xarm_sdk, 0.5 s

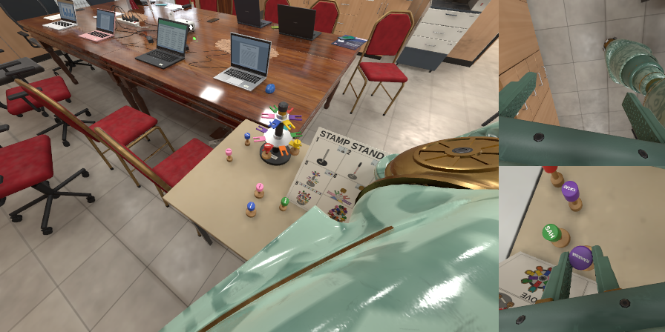R 13 -411 892, -41 33 -85, 62 78 0, 26. L 169 502 1313, 0 0 -100, 0 -100 0, 110. Base. Head -37 53. Camera 107 -45 1423, 49 -36 -79, -60 -80 0
right.set_servo_cartesian([12.6, -411.5, 892.3, -179.8, -31.8, 141.5])
right.set_gripper_position(203)
left.set_servo_cartesian([169.5, 502.0, 1313.2, 180.0, 0.1, 0.0])
left.set_gripper_position(850)
base.move(0.0, 0.0, 0.0)
head.move(-36.6, 52.6)

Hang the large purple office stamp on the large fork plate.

right.set_servo_cartesian([12.6, -411.0, 892.9, -179.8, -31.7, 141.5])
right.set_gripper_position(125)
left.set_servo_cartesian([169.1, 501.9, 1313.3, 180.0, 0.0, 0.0])
base.move(18.3, 6.6, -0.4)
